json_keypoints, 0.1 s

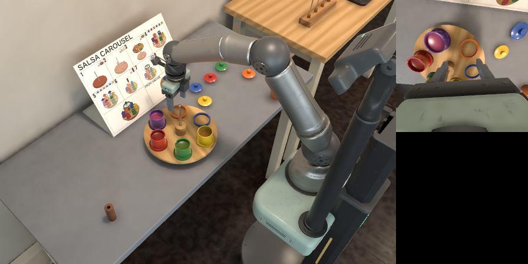R 544 122 139, 0 0 -100, 19 -98 0, 68. Base. Camera -180 816 1203, 42 -47 -78, -74 -67 0
{"arm": {"points": [544.0, 121.7, 258.6, 536.1, 165.6, 138.7, 552.5, 78.8, 138.4]}, "base": [0.0, 0.0, 0.000]}

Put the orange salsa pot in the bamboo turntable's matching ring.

{"arm": {"points": [521.0, 74.0, 251.6, 518.2, 118.5, 131.7, 524.6, 30.5, 131.4]}, "base": [0.0, -0.1, 0.000]}
